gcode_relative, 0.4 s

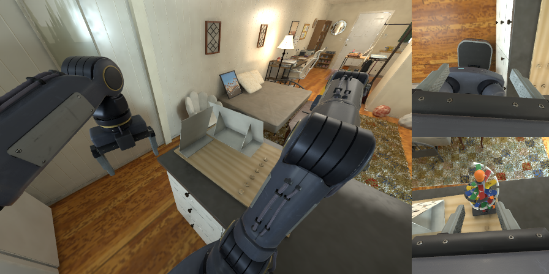R 139 -748 404, 9 -63 -77, -99 -14 -1, 56. L 374 -52 407, 0 0 -100, 0 -100 0, 110. Base. Camera 40 -54 701, 62 -47 -62, -60 -80 0

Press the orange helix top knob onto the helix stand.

M2
